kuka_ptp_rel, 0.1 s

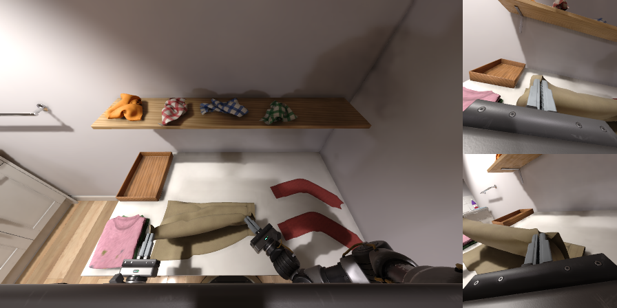R joints 22 29 -114 90 68 -1 -144, 369 -73 898, 78 62 -8, 63 -78 0, 2. L joints -28 38 -57 106 70 17 -154, 287 311 954, 100 0 0, 0 -100 0, 3. Torso joints 914. Base. Head 0 48. Camera 129 0 1608, 67 0 -74, 0 -100 0

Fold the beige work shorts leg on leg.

R: PTP_REL {A1 -0.11, A2 0.00, A3 0.00, A4 -0.12, A5 -0.09, A6 0.09, A7 0.20}
R: GRIP(0.0)
L: PTP_REL {A1 -0.07, A2 -0.31, A3 0.01, A4 -0.70, A5 0.10, A6 0.38, A7 0.39}
L: GRIP(0.0)
